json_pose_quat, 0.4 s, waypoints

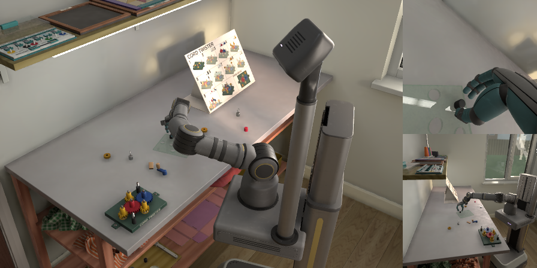R 509 -291 36, 0 1 -100, 65 -76 0, 28, tips 13 19 104, 20 59 106, 5 60 106. Base. Camera -91 1171 1110, 25 -79 -57, -95 -30 0
{"arm": {"position": [0.509, -0.291, 0.036], "rotation": [0.003, -0.938, -0.347, -0.002], "gripper": 0.028, "thumb": [0.013, 0.019, 0.104], "index": [0.020, 0.059, 0.106], "middle": [0.005, 0.060, 0.106]}, "base": [0.000, 0.000, 0.000]}

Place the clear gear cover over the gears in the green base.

{"arm": {"position": [0.509, -0.291, 0.017], "rotation": [0.002, -0.938, -0.347, -0.001], "index": [0.020, 0.059, 0.105]}}
